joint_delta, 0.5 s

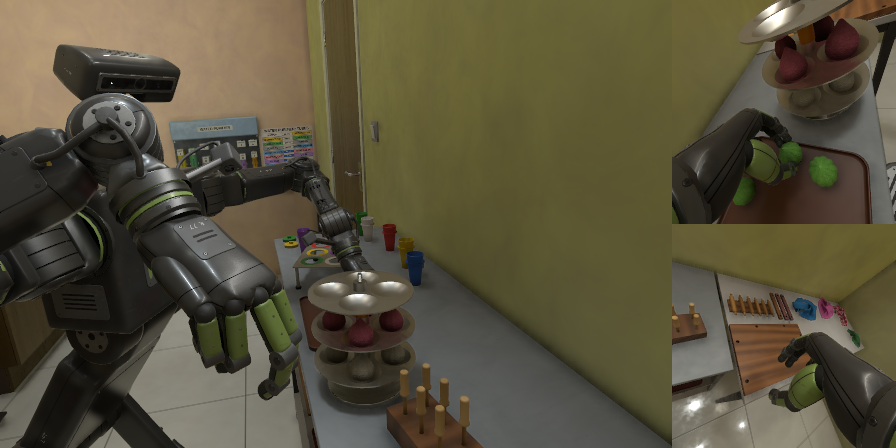R joints 113 78 -84 121 76 -94 59, 421 -363 271, 0 1 -100, 94 -34 0, 43, tips 15 17 125, 24 76 125, 6 76 125, -10 40 66, -22 39 59. L joints 93 62 -111 123 63 -38 47, 418 152 46, -10 -18 -98, -87 50 0, 29, tips 15 -23 125, 24 -67 125, 6 -67 125, -10 -41 63, -21 -39 57. Torso joints 408. Base. Camera 582 -655 479, -23 94 -25, 97 23 -7

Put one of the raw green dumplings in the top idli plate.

R499500500501499501500501t500501500i500500500m500500500r500500500l500500499 L639519556522698392430485t500497499i500501500m500502500r500500500l500500500 B500500500
